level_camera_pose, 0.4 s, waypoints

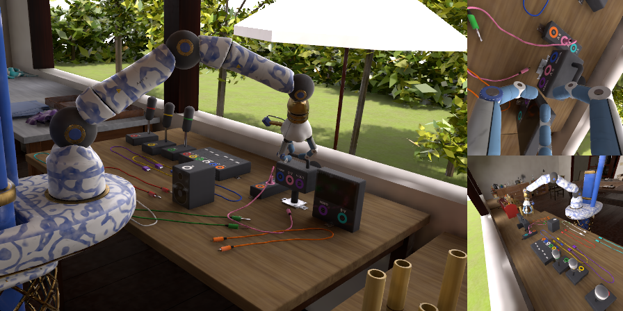R 203 424 1331, 6 91 41, 74 -32 60, 27, tips 0 -21 133, 19 11 132, -19 11 133. Base. Camera 1376, 1 31 95, 100 -5 0
R551606583506591541574468560027t500500500i500500500m500500500 B500500500

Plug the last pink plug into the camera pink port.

R552647578497584554584473547027
